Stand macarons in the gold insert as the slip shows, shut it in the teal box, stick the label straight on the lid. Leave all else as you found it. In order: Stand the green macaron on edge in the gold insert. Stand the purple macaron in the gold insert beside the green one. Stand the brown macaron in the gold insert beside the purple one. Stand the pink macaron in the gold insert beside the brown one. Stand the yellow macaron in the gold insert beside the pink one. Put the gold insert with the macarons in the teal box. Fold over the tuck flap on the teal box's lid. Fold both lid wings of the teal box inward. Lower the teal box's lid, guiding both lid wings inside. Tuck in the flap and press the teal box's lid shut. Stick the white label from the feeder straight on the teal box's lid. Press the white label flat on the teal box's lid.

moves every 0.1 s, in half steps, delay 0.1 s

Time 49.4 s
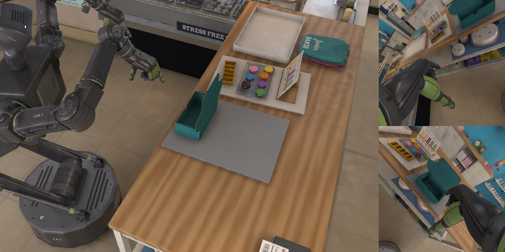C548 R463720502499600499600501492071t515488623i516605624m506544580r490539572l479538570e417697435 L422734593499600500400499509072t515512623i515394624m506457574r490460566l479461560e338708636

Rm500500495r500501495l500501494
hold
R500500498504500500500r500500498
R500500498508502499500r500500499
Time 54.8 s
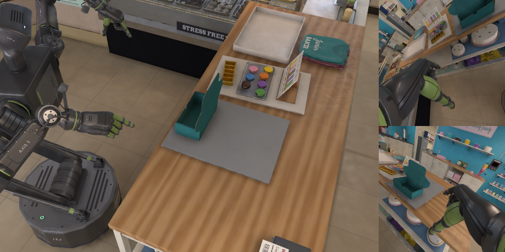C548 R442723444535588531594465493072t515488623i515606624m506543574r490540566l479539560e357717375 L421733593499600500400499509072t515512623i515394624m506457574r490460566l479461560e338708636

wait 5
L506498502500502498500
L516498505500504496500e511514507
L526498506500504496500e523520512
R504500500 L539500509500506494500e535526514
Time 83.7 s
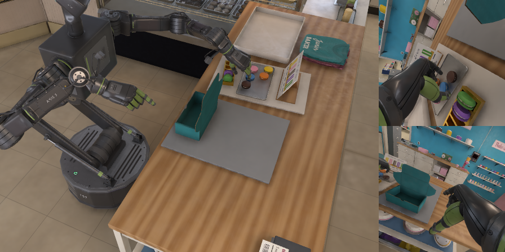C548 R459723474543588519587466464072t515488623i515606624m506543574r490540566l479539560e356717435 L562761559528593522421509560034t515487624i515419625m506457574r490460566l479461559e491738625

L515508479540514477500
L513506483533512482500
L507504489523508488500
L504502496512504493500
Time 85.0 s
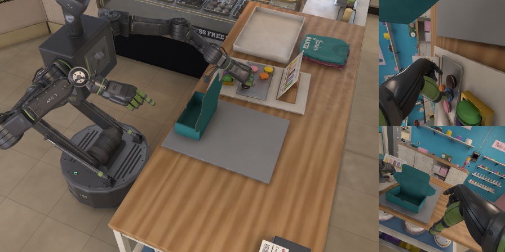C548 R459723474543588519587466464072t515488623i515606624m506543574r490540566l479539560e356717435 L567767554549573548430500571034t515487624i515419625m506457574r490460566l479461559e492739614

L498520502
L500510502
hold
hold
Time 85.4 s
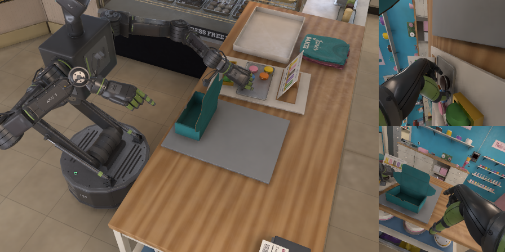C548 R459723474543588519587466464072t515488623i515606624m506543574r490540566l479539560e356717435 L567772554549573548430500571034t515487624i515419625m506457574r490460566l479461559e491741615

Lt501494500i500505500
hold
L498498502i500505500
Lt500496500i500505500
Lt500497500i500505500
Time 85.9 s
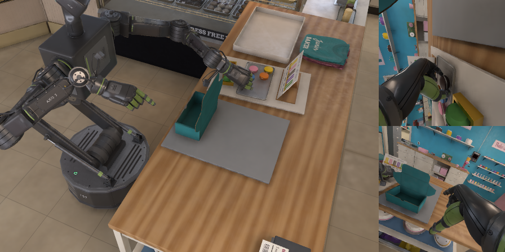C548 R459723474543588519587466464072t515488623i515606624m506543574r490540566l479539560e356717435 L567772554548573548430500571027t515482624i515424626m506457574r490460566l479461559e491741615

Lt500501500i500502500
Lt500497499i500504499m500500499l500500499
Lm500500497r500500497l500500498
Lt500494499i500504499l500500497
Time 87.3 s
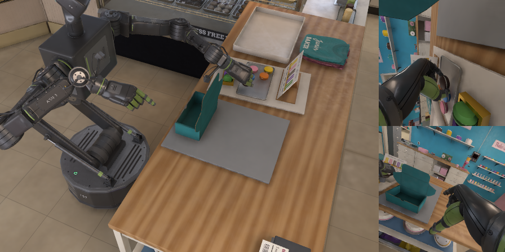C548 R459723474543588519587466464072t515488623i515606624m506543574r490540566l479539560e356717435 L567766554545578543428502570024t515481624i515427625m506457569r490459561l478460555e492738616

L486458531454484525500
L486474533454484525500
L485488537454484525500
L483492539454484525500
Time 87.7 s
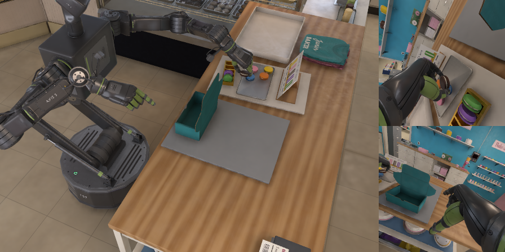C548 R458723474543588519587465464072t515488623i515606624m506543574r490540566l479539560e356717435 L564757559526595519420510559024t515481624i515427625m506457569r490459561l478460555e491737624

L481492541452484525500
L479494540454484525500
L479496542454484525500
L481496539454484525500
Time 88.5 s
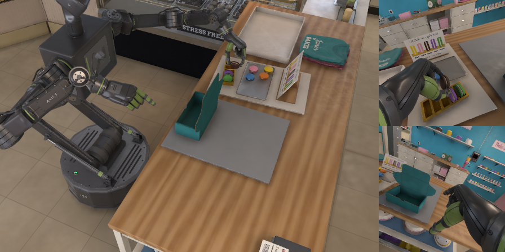C548 R459723474543588519587466464072t515488623i515606624m506543574r490540566l479539560e356717435 L554756573493588453405508529024t515481624i515427625m506457569r490459561l478460555e482746649

L484514529465488519500
L485526521477492514500
L493532511488496507500
L496532502
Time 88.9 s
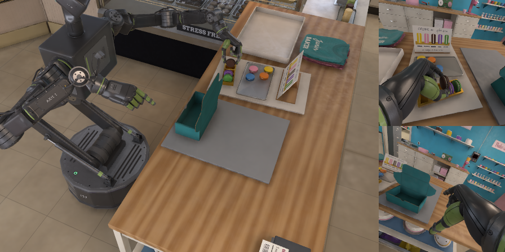C548 R459723474543588519587466464072t515488623i515606624m506543574r490540566l479539560e356717435 L550758578487571431402500519024t515481624i515427625m506457569r490459561l478460555e475752658

L498522498
L500510500
L500502500
L498500500
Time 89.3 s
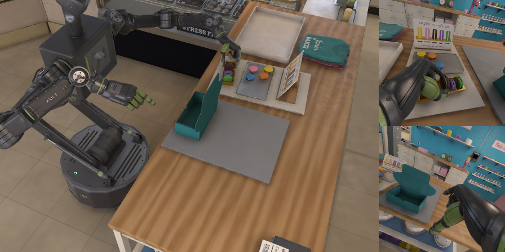C548 R459723474543588519587466464072t515488623i515606624m506543574r490540566l479539560e356717435 L550763578487569429402500518024t515481624i515427625m506457569r490459561l478460555e473754659

hold
hold
L498510500
L498520500
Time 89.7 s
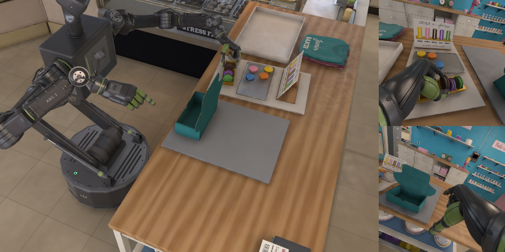C548 R459723474543588519587465464072t515488623i515606624m506543574r490540566l479539560e356717435 L550764578487570429402500519024t515481624i515427625m506457569r490459561l478460555e473754659

L498524500
L500520500t500497500i501503500
L500512500t500499500i500501500
Lt500501500i500499500
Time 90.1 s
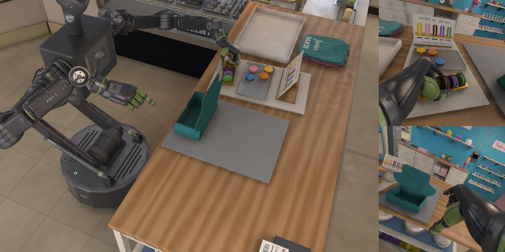C548 R459723474543588519587466464072t515488623i515606624m506543574r490540566l479539560e356717435 L550768578487570430402500519024t515481624i515427625m506457569r490459561l478460555e472756659

L498500500t500503500i499497500
Lt500503500i500496500
hold
hold
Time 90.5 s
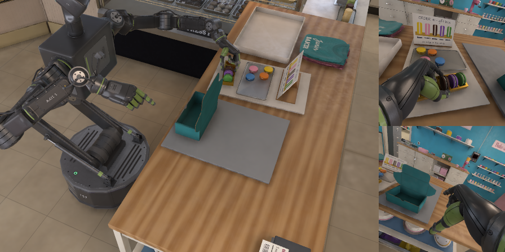C548 R458723474543588519587465464072t515488623i515606624m506543574r490540566l479539560e356717435 L550769578487570429402500519028t515484625i515425625m506457569r490459561l478460555e472756659

Lm500500501r500500501l500500501
Lm500500503r500500502l500500502
Lm500500504r500501503l500501502
Lr500501503l501501502
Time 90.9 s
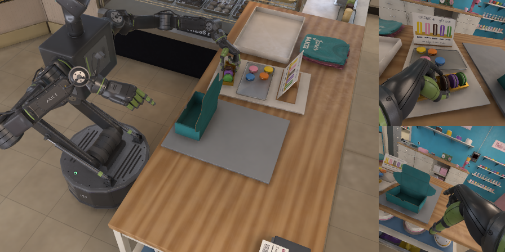C548 R459723474543588519587466464072t515488623i515606624m506543574r490540566l479539560e356717435 L550769578487570430402500519030t515484625i515423625m506457571r490459563l478460557e472756659

Lm500500502r500500502l500500502
Lr500500502l500500502
L500494500t500503500i500496500m500500501l500500501
L500472500506502496500
L500448498513506491500
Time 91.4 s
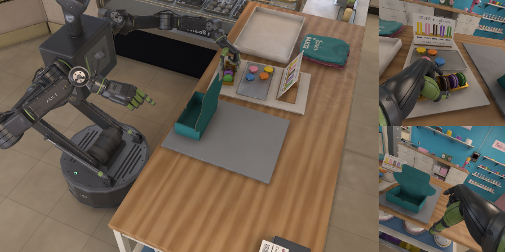C548 R459723474543588519587466464072t515488623i515606624m506543574r490540566l479539560e356717435 L550768578487570430402500519032t515486625i515421625m506457574r490460566l478461559e472756659

L508440497525512482500
L518450497532518476500
L524470498538520473500
L526488498540520473500
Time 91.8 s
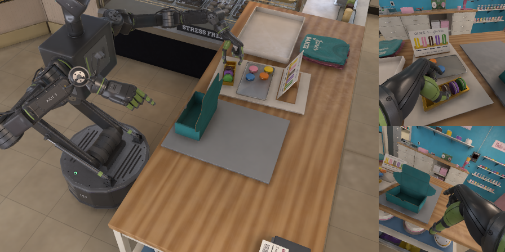C548 R459723474543588519587465464072t515488623i515606624m506543574r490540566l479539560e356717435 L553758579491584446405509530034t515487625i515419625m506457574r490460566l478461559e477751655

L526498500542520473500
L528502500540520471500
L530504498540522471500
L528506498542522471500
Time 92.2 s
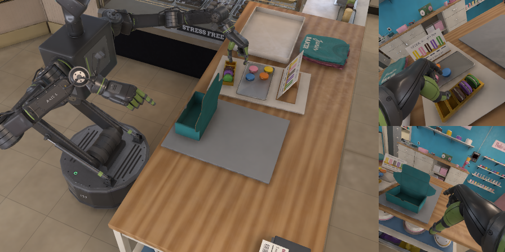C548 R459723474543588519587466464072t515488623i515606624m506543574r490540566l479539560e356717435 L559758579502596471412516545034t515487625i515419625m506457574r490460566l478461559e482746648

L528504500540520471500
L528504500540520471500
L528506500540520471500e509486483
L526508498540520471500e507490485
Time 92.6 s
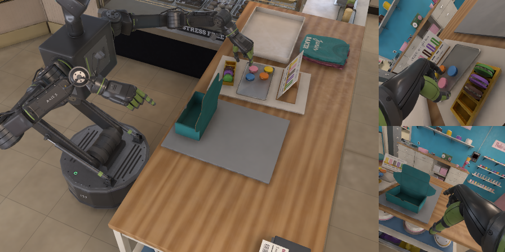C548 R459723474543588519587466464072t515488623i515606624m506543574r490540566l479539560e356717435 L567760580523597503426516566034t515487625i515419625m506457574r490460566l478461559e485743642

L528508502540520471500e507492485
L528508502540520471500
L526508500538520471500
L524508500536518473500
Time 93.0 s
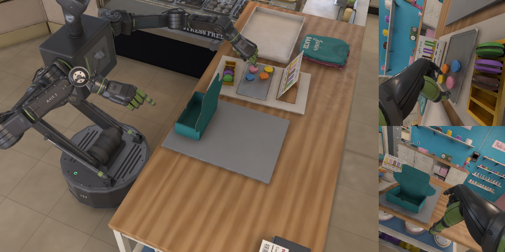C548 R459723474543588519587466464072t515488623i515606624m506543574r490540566l479539560e356717435 L575762581545586525440508580034t515487625i515419625m506457574r490460566l478461559e487741639

L516504503527514480500
L510502501515508489500
L504500502508504493500
L500500502504502498500
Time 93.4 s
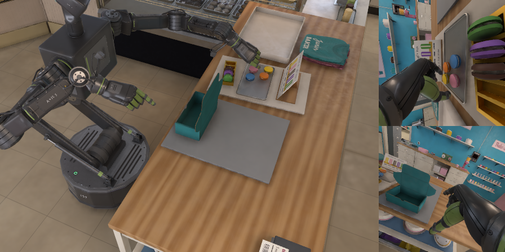C548 R459723474543588519587466464072t515488623i515606624m506543574r490540566l479539560e356717435 L579763582557575534448501585034t515487625i515419625m506457574r490460566l478461559e487742638

hold
L500498500500500500500
hold
hold
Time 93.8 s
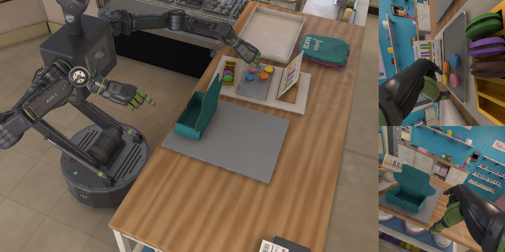C548 R459723474543588519587466464072t515488623i515606624m506543574r490540566l479539560e356717435 L579763582558573535449500586034t515487625i515419625m506457574r490460566l478461559e488742637

L498510500
L498520500
L498528500
L498526500
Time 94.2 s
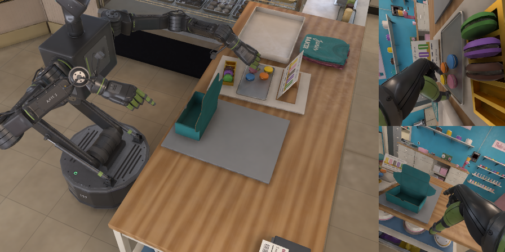C548 R459723474543588519587466464072t515488623i515606624m506543574r490540566l479539560e356717435 L579766581558573535449500586034t515487625i515419625m506457574r490460566l478461559e487743637

L498524500
L498520500
hold
hold
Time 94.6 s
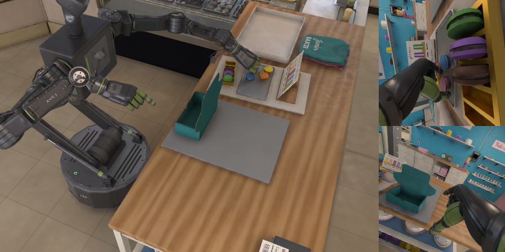C548 R459723474543588519587466464072t515488623i515606624m506543574r490540566l479539560e356717435 L579772581558573535449500586034t515487625i515419625m506457574r490460566l478461559e487746638

L498498502
Lt500494500i500505500
hold
Li500505500
Lt500496500i500505500
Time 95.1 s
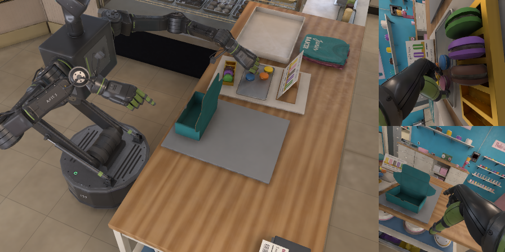C548 R459723474543588519587466464072t515488623i515606624m506543574r490540566l479539560e356717435 L579772581558573535449500586028t515482625i515423625m506457574r490460566l478461559e487746638

Lt500496500i500505500
Lt500496500i500505500
Lt500497499i500502499
Lt500496499i500504499m500500498r500500498l501500498
Lt501494499i501505499m500500497r500500497
Lm500500497l501500497
Lm500500497r500500497
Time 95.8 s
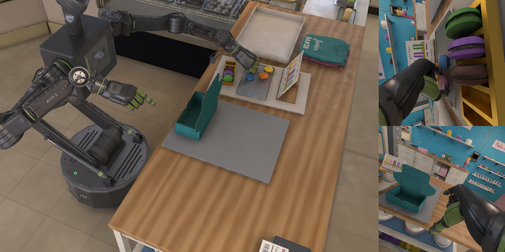C548 R459723474543588519587466464072t515488623i515606624m506543574r490540566l479539560e356717435 L579772581558573535449500586023t515480624i515427625m506457571r490460564l479461558e487746638

hold
Li500505500m500500498r500499498l500499499
L500484500496498502500
L500460502489494509500
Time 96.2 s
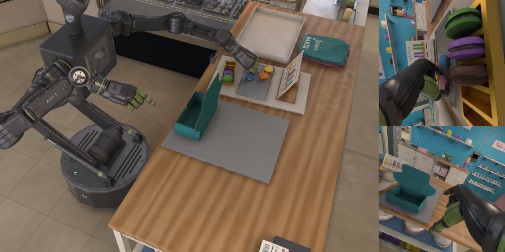C548 R459723474543588519587466464072t515488623i515606624m506543574r490540566l479539560e356717435 L579772581558573535448500586023t515480624i515426625m506457569r491459561l479460556e487746638

L494440502477490516500
L486432505467484520500
L480444507464480525500
L479466510462480529500
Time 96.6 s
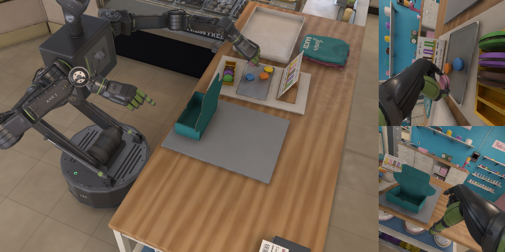C548 R459723474543588519587466464072t515488623i515606624m506543574r490540566l479539560e356717435 L577760582545586525440509580023t515480624i515427626m506457568r491459561l479460555e488742637

L479482510460480529500
L475488510460480527500e493500521
L471492512460480527500e492502527
L471492512460480527500t499496499
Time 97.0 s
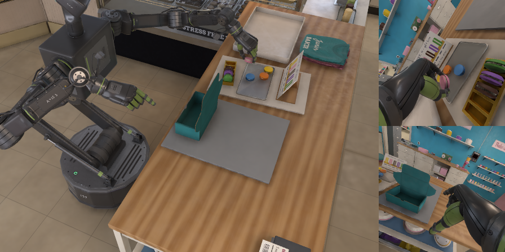C548 R459723474543588519587466464072t515488623i515606624m506543574r490540566l479539560e356717435 L571757582524597503426516566023t515480624i515427626m506457568r491459561l479460555e487741639

L471494510460480527500
L469494510462480529500
L469494512462480529500
L469496512460480527500
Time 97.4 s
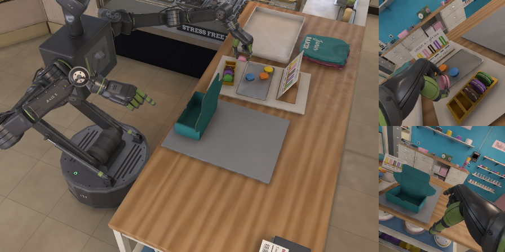C548 R459723474543588519587466464072t515488623i515606624m506543574r490540566l479539560e356717435 L565756584507598479415517551024t514480624i515427626m506457568r491459561l479460555e484743645

L469498512460480527500
L467498510460480527500
L469498510462480527500t501495500
L473502510462480527500e471514538
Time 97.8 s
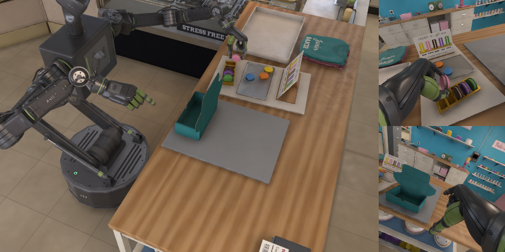C548 R459723474543588519587466464072t515488623i515606624m506543574r490540566l479539560e356717435 L557756585492585448405510530024t514480624i515427626m506457568r491459561l479460555e479747653

L476510508467484522500
L478522506477490516500
L486528503487494509500
L494530500494498504500
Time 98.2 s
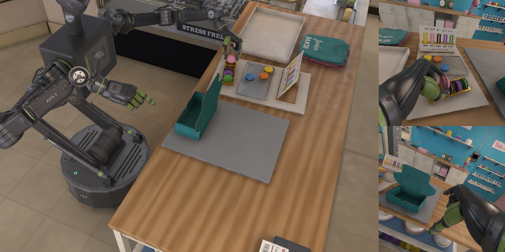C548 R459723474543588519587465464072t515488623i515606624m506543574r490540566l479539560e356717435 L552759586487570430402501519023t514480625i515427626m506457568r491459561l479460555e473751660

L498526500
L498516500
hold
hold
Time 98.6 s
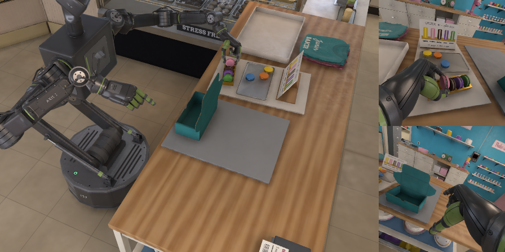C548 R459723474543588519587466464072t515488623i515606624m506543574r490540566l479539560e356717435 L551764586486569429402500519023t514480625i515427626m506457568r491459561l479460555e471753662

hold
L500506500
L500514500
L498518500
L498518500
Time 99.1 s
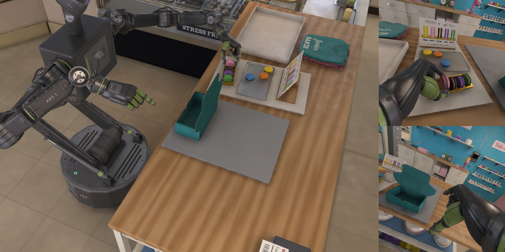C548 R459723474543588519587465464072t515488623i515606624m506543574r490540566l479539560e356717435 L552766586486569429402500519023t515480625i515427626m506457568r491459561l479460555e471754662

L500516500
L500514500t501496499i500504499
Lt500499500i500501500
L498504500t500501500i500499500
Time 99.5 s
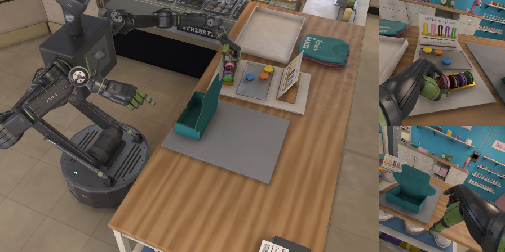C548 R459723474543588519587465464072t515488623i515606624m506543574r490540566l479539560e356717435 L552769586487569429402500518024t515480625i515427625m506457568r491459561l479460555e470755662

Lt500503500i500496500
Lt500504500i500495500
hold
Li499495500
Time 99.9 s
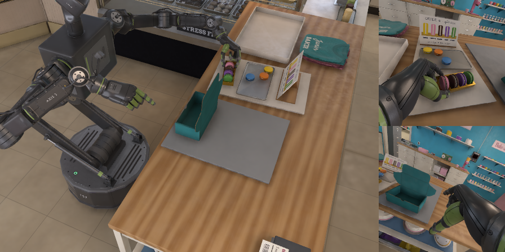C548 R458723474543588519587465464072t515488623i515606624m506543574r490540566l479539560e356717435 L552769586487569429402500519029t514484625i516424625m506457568r491459561l479460555e470755662

Lm500500502r500500501l500500501
hold
Lm500500501
hold
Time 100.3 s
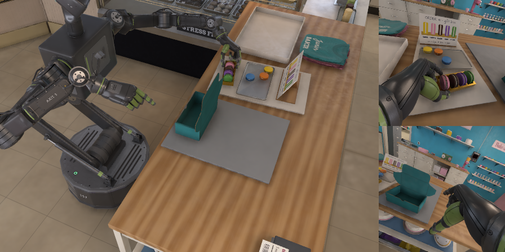C548 R459723474543588519587465464072t515488623i515606624m506543574r490540566l479539560e356717435 L552769586486569429402500519031t515485625i515421625m506457570r491459562l479460556e470755662

hold
hold
hold
L498472500506502496500t500502500i500497500m500500502r500500502l500500501
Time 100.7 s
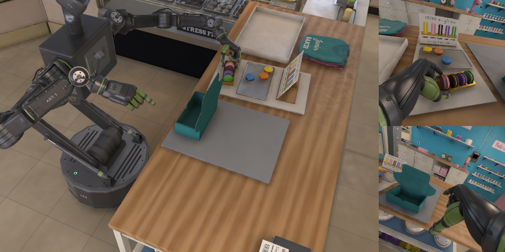C548 R459723474543588519587465464072t515488623i515606624m506543574r490540566l479539560e356717435 L552769586486569429402500519032t515485625i515421625m506457570r491459562l479460556e470755662

L500448498513504491500m500500503l500501502
L514436495525510484500i500499500m500500503l500501503
L525446490535514480500m500500502r499500502l500500502
L537466489540516477500l500500501
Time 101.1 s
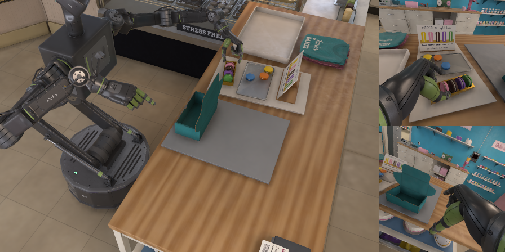C548 R458723474543588519587465464072t515488623i515606624m506543574r490540566l479539560e356717435 L554760585489579440403505524034t514487625i515418625m506457573r491459564l478461559e474751659

L543488489542518475500m500500501
L547500487542518475500r500501501
L549502486542518475500
L549504488542516473500
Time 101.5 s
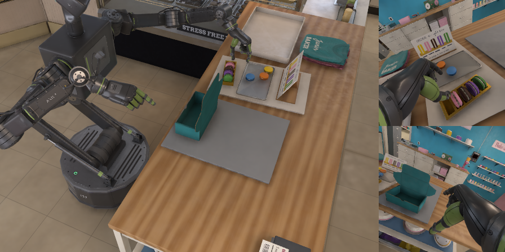C548 R459723474543588519587466464072t515488623i515606624m506543574r490540566l479539560e356717435 L564758584499595468409512540034t514487625i515419625m506457574r490460566l478461559e482746648

L549504488542516473500
L547504489542518473500
L547506489542518473500
L547506489542516473500
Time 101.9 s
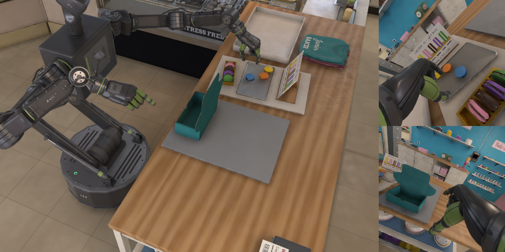C548 R459723474543588519587466464072t515488623i515606624m506543574r490540566l479539560e356717435 L576760583516599499418514556034t514487625i515419625m506457574r490460566l478461559e488741636

L547506489542516473500
L547506489542518473500
L547508491542518475500
L545508491540516475500
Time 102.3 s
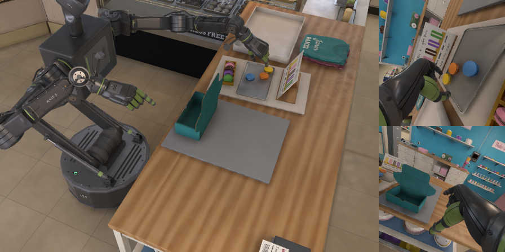C548 R459723474543588519587466464072t515488623i515606624m506543574r490540566l479539560e356717435 L586761581533592523427510568034t514487625i515419625m506457574r490460566l478461559e491737625

L541508491536516475500
L530506494527512482500
L518502499517506489500
L508500499508504493500
